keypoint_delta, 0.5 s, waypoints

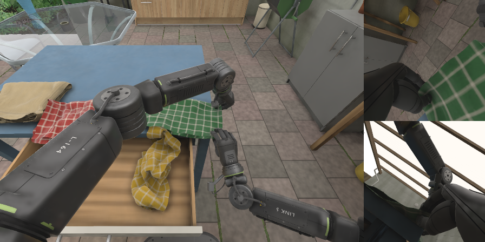R 111 461 321, -24 30 92, -8 -95 29, 0, tips 14 36 102, 18 48 105, 3 49 105, -10 45 102, -23 46 92. L 143 460 458, -33 89 32, -94 -32 -9, 0, tips 14 -37 102, 17 -47 104, 4 -45 104, -11 -42 102, -23 -44 92. Base. Head 0 50. Camera 1263, 0 77 64, 100 0 0

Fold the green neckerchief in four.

R499488500501502500498503499t501508497i500495498m500497499r500500500l500500500 L496487500505502500505501500t500493497i500505498m500501499r500501500l500501500 E499500
